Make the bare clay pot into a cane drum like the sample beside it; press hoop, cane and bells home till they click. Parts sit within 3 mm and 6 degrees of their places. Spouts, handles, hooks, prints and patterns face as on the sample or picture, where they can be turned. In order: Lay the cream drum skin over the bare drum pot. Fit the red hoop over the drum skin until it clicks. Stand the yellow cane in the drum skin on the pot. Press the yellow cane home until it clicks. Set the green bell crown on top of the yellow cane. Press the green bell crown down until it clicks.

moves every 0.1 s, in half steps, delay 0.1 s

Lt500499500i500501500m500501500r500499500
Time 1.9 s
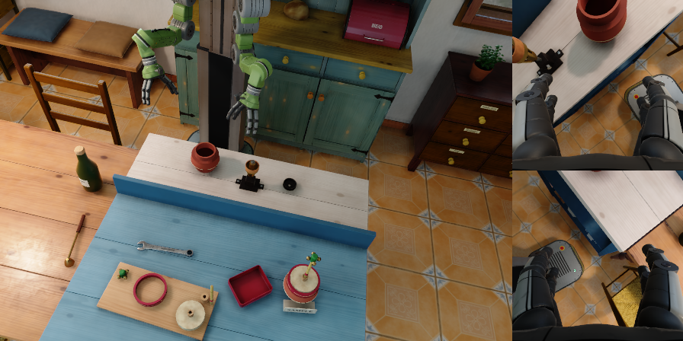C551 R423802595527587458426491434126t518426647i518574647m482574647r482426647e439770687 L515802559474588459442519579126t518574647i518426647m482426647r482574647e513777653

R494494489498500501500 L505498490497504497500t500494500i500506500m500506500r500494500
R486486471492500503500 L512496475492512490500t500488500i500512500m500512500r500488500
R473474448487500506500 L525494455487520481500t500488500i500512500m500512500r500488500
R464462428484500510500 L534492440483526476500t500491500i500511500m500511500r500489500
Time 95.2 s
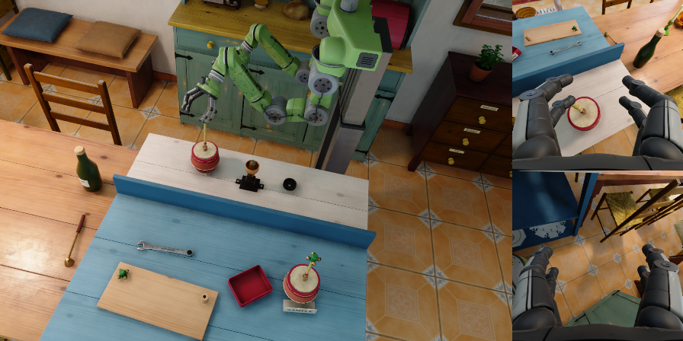C551 R494803648441574469425462554126t518426647i518574647m482574647r482426647e594797653 L468766534453563438420500560071t518543646i518456647m482457645r482544647e551780561

L492542494m500499502
L492548494
L492548494m500499503
Lm500499504
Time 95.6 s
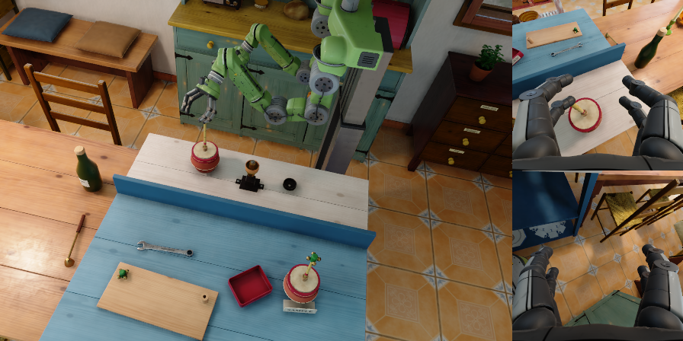C551 R494803649440574469425462554126t518426647i518574647m482574647r482426647e594797653 L467767533454562436420503560071t518543646i518456647m482457644r482544647e551780561

hold
Lm500498505
L492544496
L496528499
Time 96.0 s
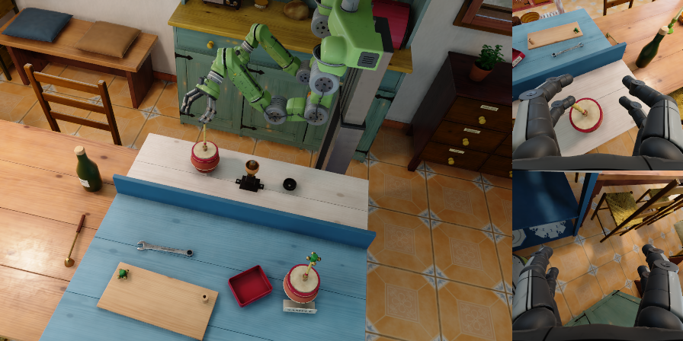C551 R494803649441574469425462554126t518426647i518574647m482574647r482426647e594797653 L467767533455562436420504560071t518543646i518456647m482456645r482544647e551780561

L498510501m500498504
L499488498
L504468499
L506450498
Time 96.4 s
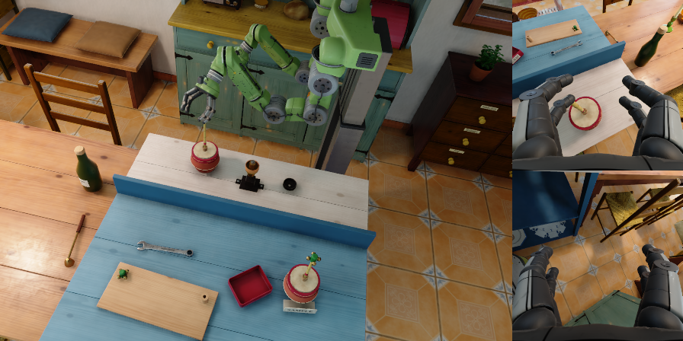C551 R493803648441575469425463554126t518426647i518574647m482574647r482426647e594797653 L467765534455564438420503560071t518543646i518456647m482455649r482544647e550778562

L507448502m500501498
L507466502m500502498
Lm500501498
hold
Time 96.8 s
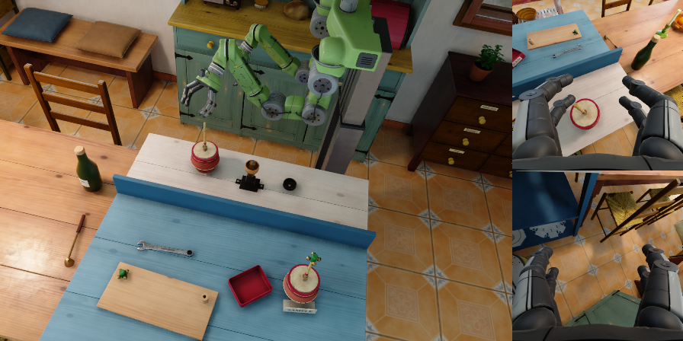C551 R494803648441574469425462554126t518426647i518574647m482574647r482426647e594797653 L468757534453564439420500560071t518543646i518456647m482456648r482544647e548774562

Lm500500499
hold
hold
B501500500
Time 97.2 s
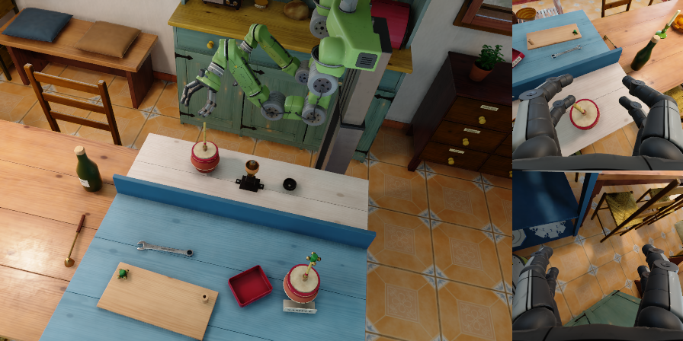C551 R493803648441574469425463554126t518426647i518574647m482574647r482426647e594797653 L467757534453564439420500560071t518543646i518456647m482456647r482544647e548774562

B505500500
B512499500
B518498500
B524498500
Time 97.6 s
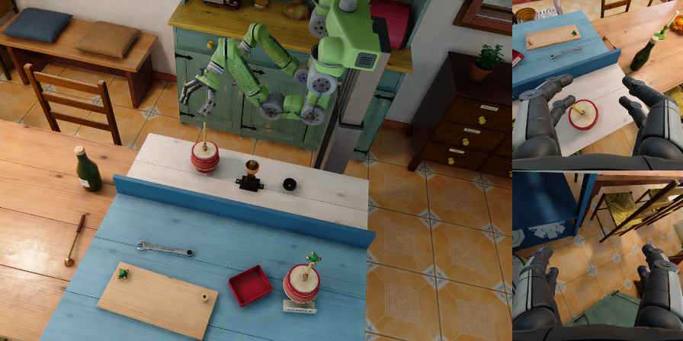C551 R491802648440574469425462554126t518426647i518574647m482574647r482426647e592797654 L465757534453564439420499560071t518543646i518456647m482456647r482544647e546774562

B529498500
L498500501 B535497501
B540496501
B544496500
